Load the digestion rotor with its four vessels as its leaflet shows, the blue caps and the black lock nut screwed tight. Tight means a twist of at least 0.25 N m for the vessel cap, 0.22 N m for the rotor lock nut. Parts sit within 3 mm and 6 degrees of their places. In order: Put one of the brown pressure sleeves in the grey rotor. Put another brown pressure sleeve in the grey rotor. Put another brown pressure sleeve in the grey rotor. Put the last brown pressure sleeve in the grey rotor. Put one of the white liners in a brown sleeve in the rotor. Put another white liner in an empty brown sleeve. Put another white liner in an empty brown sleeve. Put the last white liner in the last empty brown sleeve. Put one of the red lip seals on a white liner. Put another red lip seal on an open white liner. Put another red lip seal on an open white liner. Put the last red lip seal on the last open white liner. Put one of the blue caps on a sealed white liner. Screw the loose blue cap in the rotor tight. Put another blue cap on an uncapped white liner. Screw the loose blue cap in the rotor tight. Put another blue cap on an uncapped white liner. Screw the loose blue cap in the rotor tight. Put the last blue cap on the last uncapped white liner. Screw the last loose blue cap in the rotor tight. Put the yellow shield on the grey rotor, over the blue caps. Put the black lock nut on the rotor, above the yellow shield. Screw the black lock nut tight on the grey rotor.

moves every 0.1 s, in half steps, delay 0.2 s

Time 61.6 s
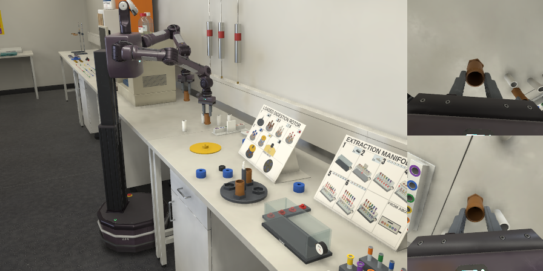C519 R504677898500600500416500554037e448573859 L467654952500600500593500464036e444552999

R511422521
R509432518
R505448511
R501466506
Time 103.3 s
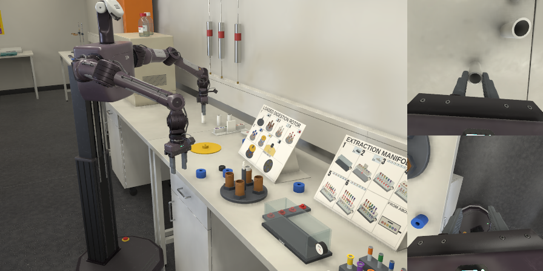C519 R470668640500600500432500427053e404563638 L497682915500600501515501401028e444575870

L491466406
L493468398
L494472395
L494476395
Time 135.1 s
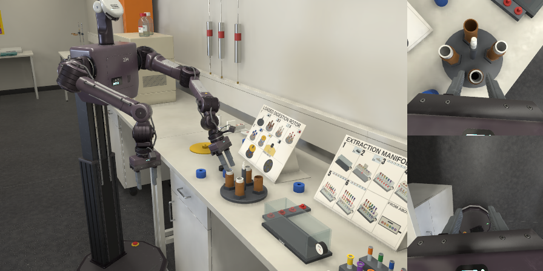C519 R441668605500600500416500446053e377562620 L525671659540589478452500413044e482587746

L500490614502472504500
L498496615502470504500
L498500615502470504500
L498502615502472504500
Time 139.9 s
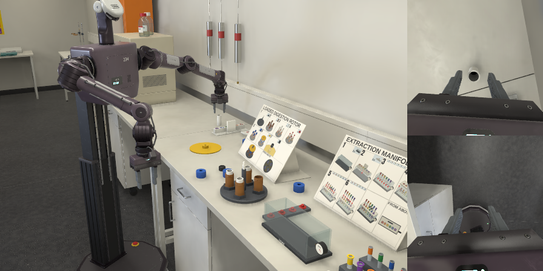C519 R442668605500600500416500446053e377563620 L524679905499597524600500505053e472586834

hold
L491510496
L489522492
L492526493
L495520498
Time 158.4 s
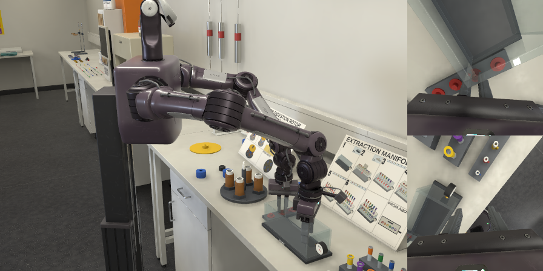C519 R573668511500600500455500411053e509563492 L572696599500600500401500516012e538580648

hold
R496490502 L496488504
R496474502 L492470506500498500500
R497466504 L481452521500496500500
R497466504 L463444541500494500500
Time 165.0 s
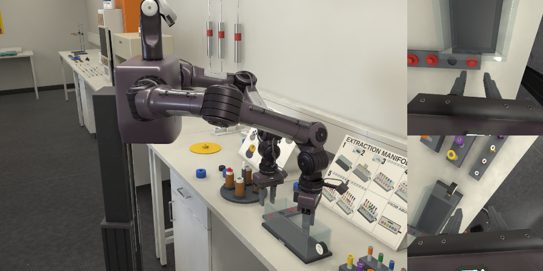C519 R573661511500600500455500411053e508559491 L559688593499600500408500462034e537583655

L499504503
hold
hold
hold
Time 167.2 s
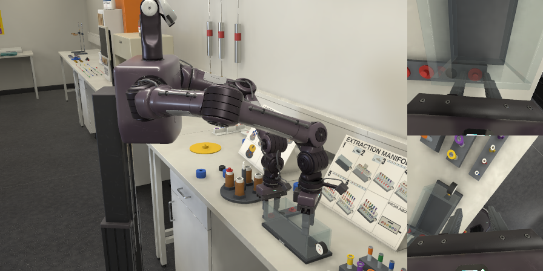C519 R573661511500600500455500411053e508559491 L560696594500600500408500461032e536587652

hold
hold
L498494501
L497478504
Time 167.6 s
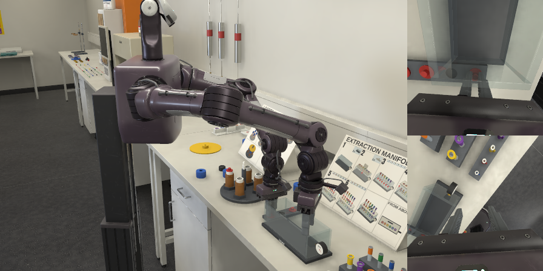C519 R573661511500600500455500411053e508559491 L560696594500600500408500461011e536587652

L492462511
L478452531
L463450555
L453454571
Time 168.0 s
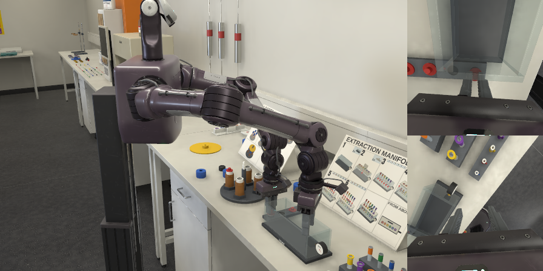C519 R573661511500600500455500411053e508559491 L559691595500600500408500461011e537583658

L448458580e490468581
L448454580e483466582
L449448577e478462581
L449446577
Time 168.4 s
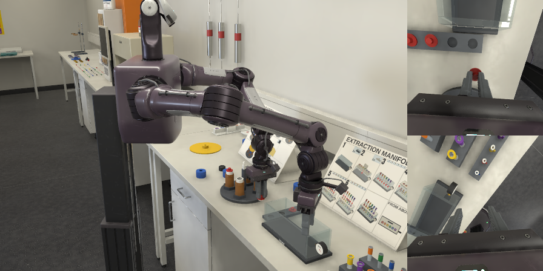C519 R573661511500600500455500411053e508559491 L548679613501600500408500461011e535575677

L451452576
L454466573
L458482564
L472502543
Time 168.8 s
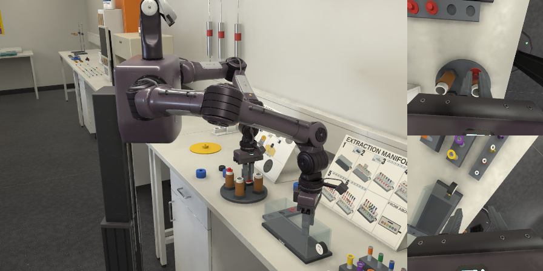C519 R573661511500600500455500411053e508559491 L538670627500600500408500461011e527569695

L487518522
L493516508
hold
hold
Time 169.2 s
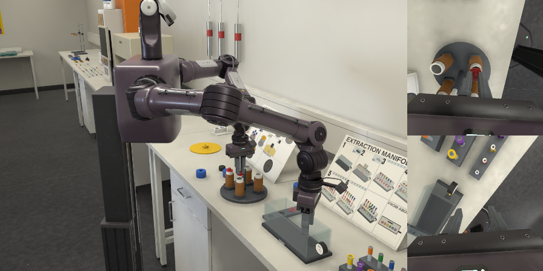C519 R573661511500600500455500411053e508559491 L533671635500600500408500461011e523570700

hold
hold
L498500501
hold
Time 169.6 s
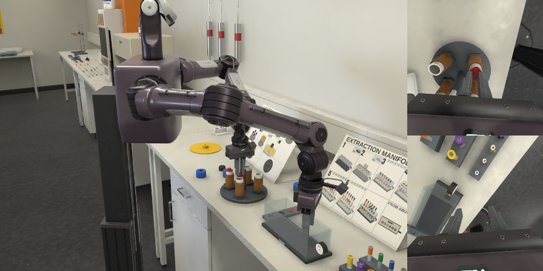C519 R573661511500600500455500411053e508559491 L533671635500600500408500461011e523570700

L497502499
L497502499
L497504499
L496504502
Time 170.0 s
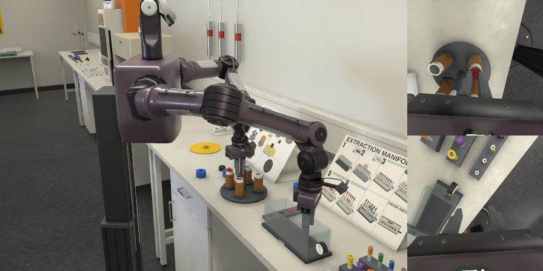C519 R573661511500600500455500411053e508559491 L533672635500600500408500461011e523570700

L496506502
L498508501
L498510501
L498508501500500500517
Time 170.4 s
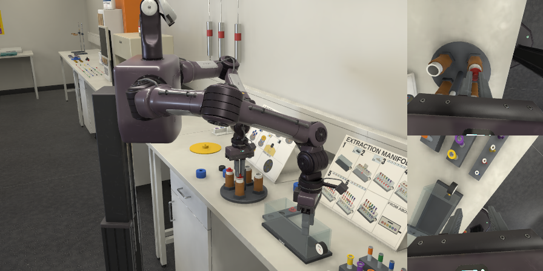C519 R573661511500600500455500411053e508559491 L533673635500600500408500461011e523571700

hold
hold
hold
hold
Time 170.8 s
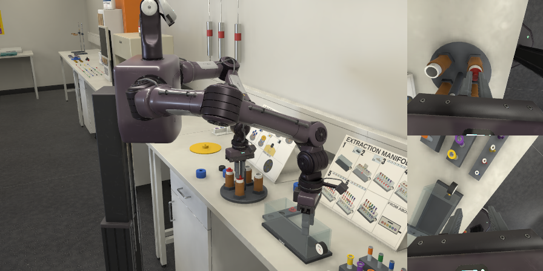C519 R573661511500600500455500411053e508559491 L533675635500600500408500461011e524571700

hold
hold
hold
L498478501500496500506
L505462497500488500500
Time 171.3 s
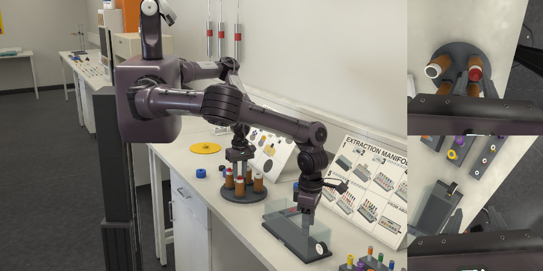C519 R573661511500600500455500411053e508559491 L533675635500600500408500461028e524571700

L537470484500468500500
L569490472500446500500
L588510462500434500500
L594522459500430500500e537518436
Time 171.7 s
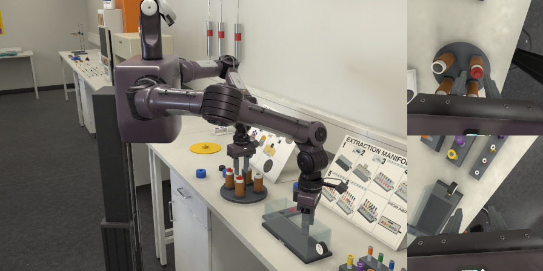C519 R572661511500600500455500411053e508559491 L541669632500600500420500440034e526570697

L594528459499430498500e534524434
L595526461499428498500e531526428
L593526462499428498500
L595526461501428497500
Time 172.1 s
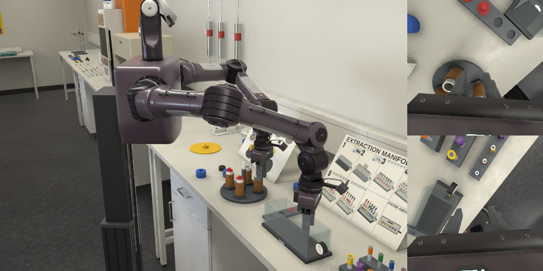C519 R573661511500600500455500411053e508559491 L560674623499600500456500410034e533575683

L595528461502430499500
L591530463500430500500e513532388
L574532469499440498500e507526389
L560534477501450497500e495526384
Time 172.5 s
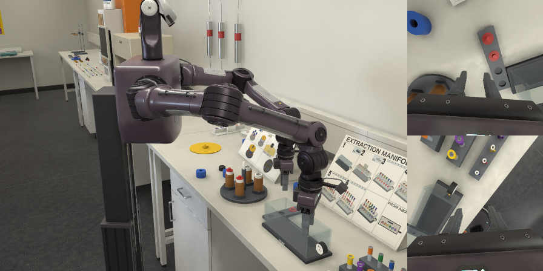C519 R573661511500600500455500411053e508559491 L582681615499600500509500400034e537582662

L541534484500466496500e489530398
L521530494500484496500e485532420
L507522501e484528445
L499508503499500498500
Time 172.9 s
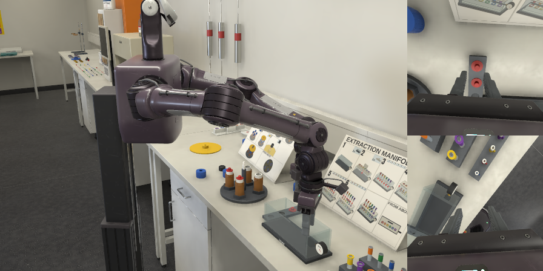C519 R573661511500600500455500411053e508559491 L594689609499600500541500409034e535587643

hold
hold
hold
hold
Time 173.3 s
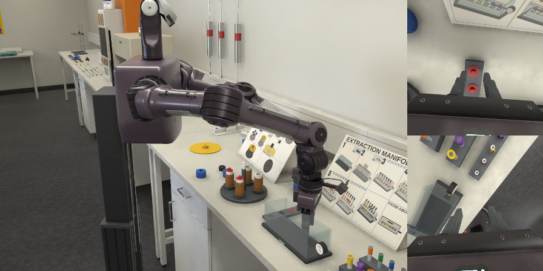C519 R573661511500600500455500411053e508559491 L595691609500600500542500409034e535589641

L489508505
L486520507
L487524506
L492518506
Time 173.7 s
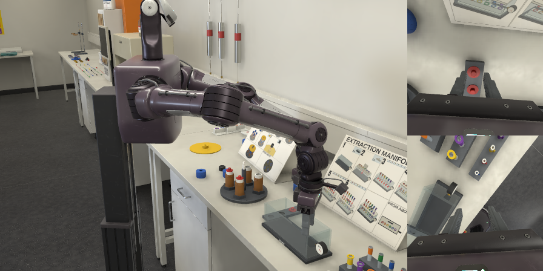C519 R573661511500600500455500411053e508559491 L594693609500600500542500409034e534590640

L493508504
hold
hold
L489496505500500500466
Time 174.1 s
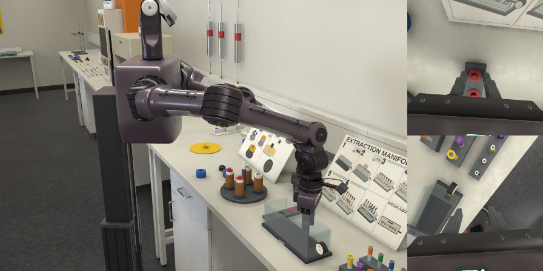C519 R573661511500600500455500411053e508559491 L594696609500600500542500409034e532593637

hold
L491496505
hold
hold
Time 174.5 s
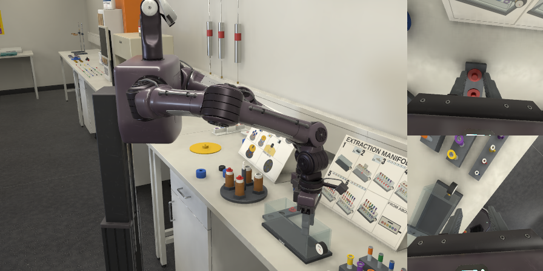C519 R573661511500600500455500411053e508559491 L594696609500600500542500409021e533592637

hold
L491494505
L488478508
L487460518
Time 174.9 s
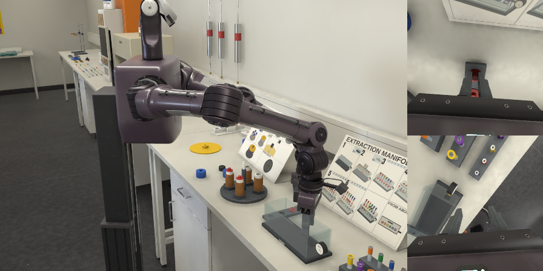C519 R573661511500600500455500411053e508559491 L594696609500600500542500409011e533592637

L480448541
L470446565
L463448582
L456456590
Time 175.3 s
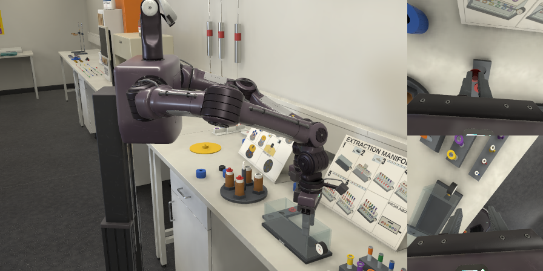C519 R573661511500600500455500411053e508559491 L591686617501600500542500409011e537584658

L449460591
L442462585
L435464580
L428466574
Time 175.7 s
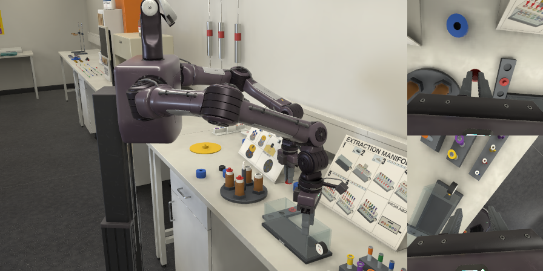C519 R573661511500600500455500411053e508559491 L581677636501600500542500409011e532577684

L422470571
L419472566
L415474563
L413478559
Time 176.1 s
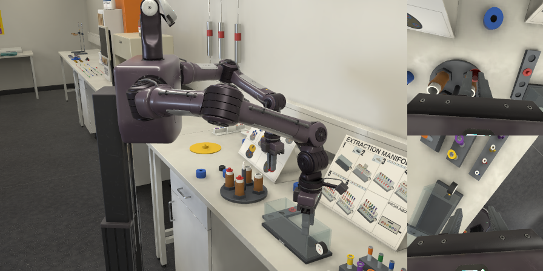C519 R573661511500600500455500411053e508559491 L562670653501600500542500409011e520573704

L420488554
L433500545
L454514530
L476522514
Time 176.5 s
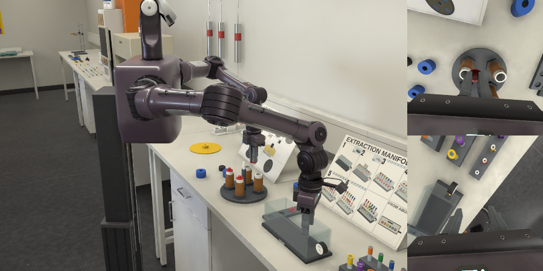C519 R572661511500600500455500411053e508559491 L548668664501600500542500409011e504572717

L489516505
hold
hold
hold
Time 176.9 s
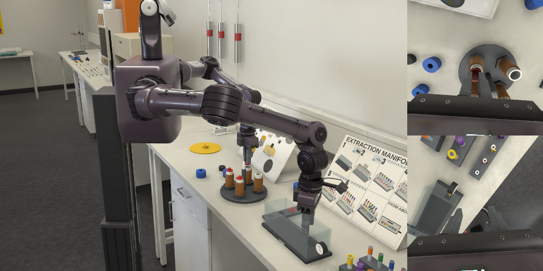C519 R573661511500600500455500411053e508559491 L545671666500600500542500409011e502573719

hold
hold
L499500498
L498500496
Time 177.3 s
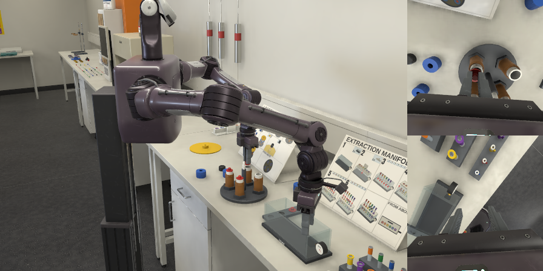C519 R573661511500600500455500411053e508559491 L545671666500600500542500409011e502573719

hold
hold
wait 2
L499500498
L499502498
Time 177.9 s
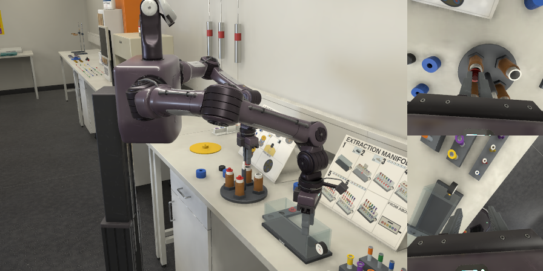C519 R573661511500600500455500411053e508559491 L545671665500600500542500409011e502573719

L499504498
L497506499
L497508499
L497508499
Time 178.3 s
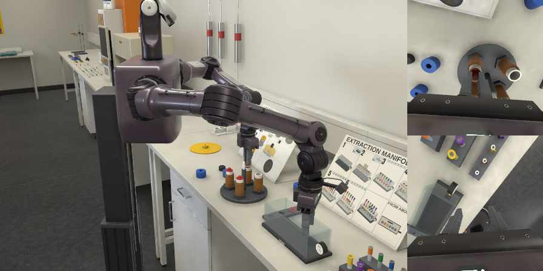C519 R573661511500600500455500411053e508559491 L545673665500600500542500409011e503573718

L498508501
L498506501500500500517
L497502499
hold
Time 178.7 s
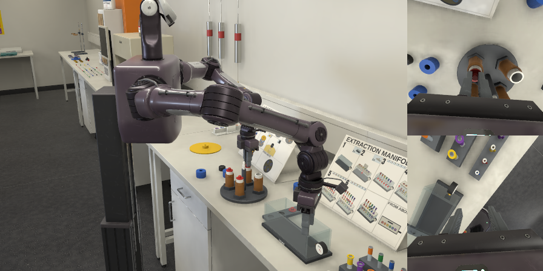C519 R573661511500600500455500411053e508559491 L545675665500600500542500409011e503574718

hold
hold
hold
hold
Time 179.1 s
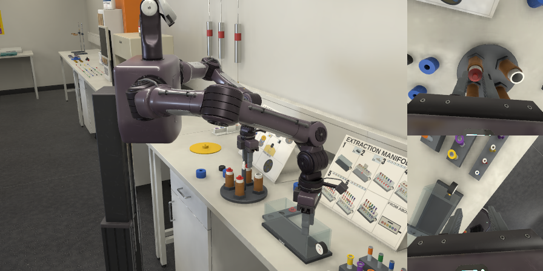C519 R573661511500600500455500411053e508559491 L545675665500600500542500409028e503574718

hold
L499480498500500500506
L501462493500498500500
L516462470500492500500
L532474444500488500500
L546488423500486500500e576498442
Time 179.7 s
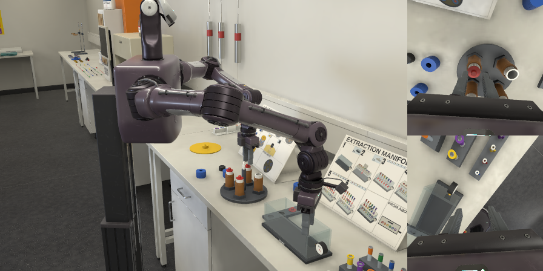C519 R572661511500600500455500411053e508559491 L546669662500600500544500410034e505573717

L553504415500484500500
L554514412500484500500
L548520413500484500500
L547524416500484500500
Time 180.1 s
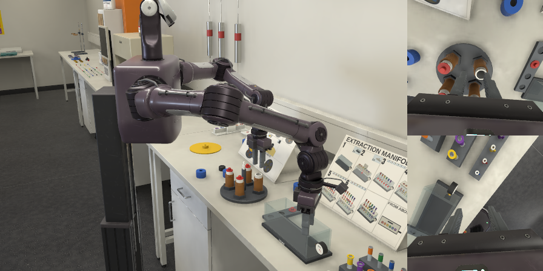C519 R573661511500600500455500411053e508559491 L558669644500600500554500416034e521574703

L548528418501484497500
L548532418501484497500
L551532418499482498500
L549532419499482498500
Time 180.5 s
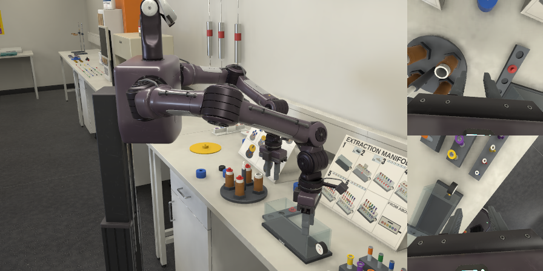C519 R573661511500600500455500411053e508559491 L571677623500600500565501424034e532579683

L548532422499484498500
L539538431499486498500
L529540447499490498500
L519538470500494500500
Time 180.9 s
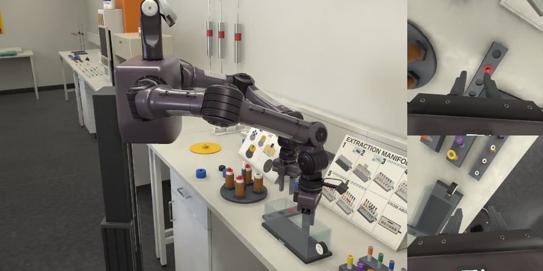C519 R573661511500600500455500411053e508559491 L581685607500600500574500433034e536585661

L508530489
L500516500
L497504504
L497498504499500498500
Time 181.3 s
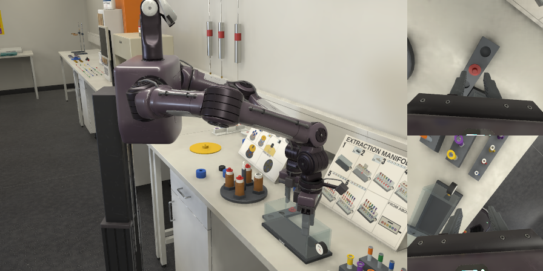C519 R573661511500600500455500411053e508559491 L583691603499600500575501434034e536589651

L497498504
L496500502
L495512503
L493522504
